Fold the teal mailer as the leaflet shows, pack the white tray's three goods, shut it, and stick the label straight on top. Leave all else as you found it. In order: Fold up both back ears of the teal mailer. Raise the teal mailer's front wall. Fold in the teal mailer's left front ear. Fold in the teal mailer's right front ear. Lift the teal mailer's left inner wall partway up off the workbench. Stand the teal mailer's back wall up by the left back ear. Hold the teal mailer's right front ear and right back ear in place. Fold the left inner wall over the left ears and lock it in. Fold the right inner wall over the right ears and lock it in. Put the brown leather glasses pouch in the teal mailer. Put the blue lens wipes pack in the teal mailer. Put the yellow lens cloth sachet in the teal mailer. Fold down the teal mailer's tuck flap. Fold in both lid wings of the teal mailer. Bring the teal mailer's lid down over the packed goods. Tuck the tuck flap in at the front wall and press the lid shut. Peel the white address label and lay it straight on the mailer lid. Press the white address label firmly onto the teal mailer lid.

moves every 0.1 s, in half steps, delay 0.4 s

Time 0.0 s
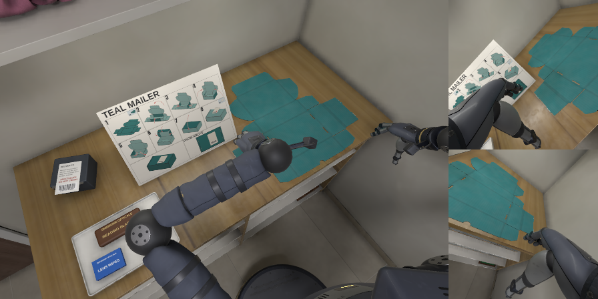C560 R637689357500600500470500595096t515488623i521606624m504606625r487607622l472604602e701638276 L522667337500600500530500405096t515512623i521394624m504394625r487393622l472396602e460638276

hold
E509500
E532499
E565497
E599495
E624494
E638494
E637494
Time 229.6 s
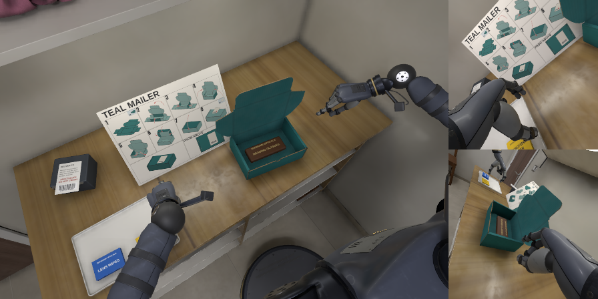C560 R595680387472596500404472501010t518548623i523600626m505547623r490541560l478540554e686651334 L459688306500600500545500411071t515497625i524410626m507411625r490460566l478461559e450624209

L416500431e524436509
L417502434500498500500e517444523
L419504438e510454537
L425518442e498480536
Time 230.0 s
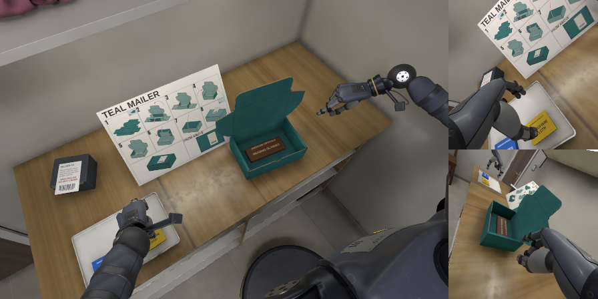C560 R595680387472596500404472501010t518548623i523600626m505547623r490541560l478540554e686651334 L441687292500600500547500411071t515497625i524410626m507411625r490460566l478461559e456592207

L431532446500498502500e489506525
L441550451e477536511
L448562459500498500500
L467546474
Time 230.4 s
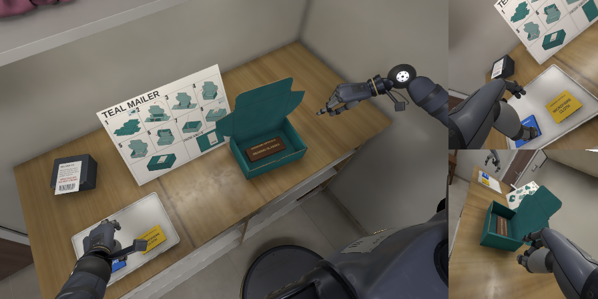C560 R595680387472596500404472501010t518548623i523600626m505547623r490541560l478540554e686651334 L423688278500600500548500412071t515497625i524410626m507411625r490460566l478461559e459580212

L489518489
L500500500
hold
hold
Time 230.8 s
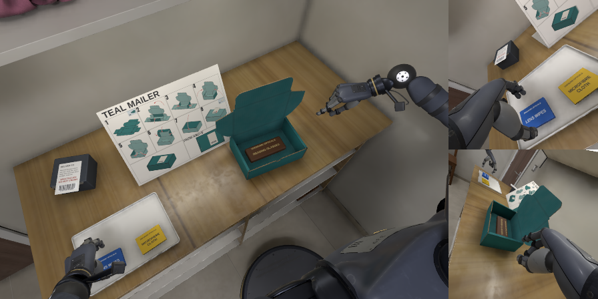C560 R595680387472596500404472501010t518548623i523600626m505547623r490541560l478540554e686651334 L411699268500600500549500413071t515497625i524410626m507411625r490460566l478461559e455585216

hold
hold
L498500502
hold
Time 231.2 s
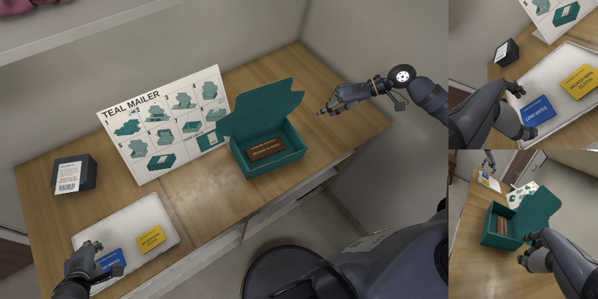C560 R595680387472596500404472501010t518548623i523600626m505547623r490541560l478540554e686651334 L410700267500600500548500413071t515497625i524410626m507411625r490460566l478461559e454588215

hold
hold
hold
hold
